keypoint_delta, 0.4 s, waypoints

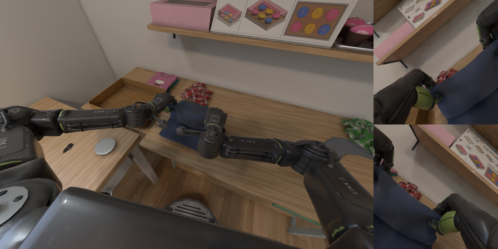R 111 433 368, 16 85 51, 26 -53 81, 2, tips 18 37 124, 22 55 127, 2 53 127, -13 48 122, -27 49 110. L -67 434 448, 28 85 46, -44 53 -72, 4, tips 17 -40 124, 19 -61 126, 4 -58 126, -12 -51 121, -27 -53 109. Base. Head 13 52. Camera 1423, 0 79 62, 100 0 0

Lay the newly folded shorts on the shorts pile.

R480545455503494511500498503t502535483i497477490m503488494r500499499l500500500 L480545455505493510501497503t502470485i501522491m500511495r500502499l500500500 B500500500
